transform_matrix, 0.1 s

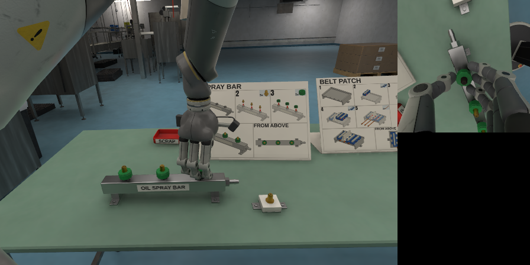R 589 91 104, 0 0 -100, -99 -16 0, 34, tips 0 -29 176, 30 17 176, 0 29 179, -30 17 176. Base. Camera 136 -179 458, 78 47 -42, 50 -86 -4
matrix: 0.155 -0.988 -0.002 0.589 -0.988 -0.155 0.000 0.091 0.000 0.002 -1.000 0.104; gripper: 0.034; thumb: 0.000 -0.029 0.176; index: 0.030 0.017 0.176; middle: 0.000 0.029 0.179; ring: -0.030 0.017 0.176
base: 0.000 0.000 0.000

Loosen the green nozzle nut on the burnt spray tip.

matrix: 0.173 -0.985 -0.002 0.590 -0.985 -0.173 0.000 0.092 0.000 0.002 -1.000 0.104; gripper: 0.042; thumb: 0.000 -0.033 0.176; index: 0.030 0.022 0.176; middle: 0.000 0.034 0.179; ring: -0.030 0.022 0.176
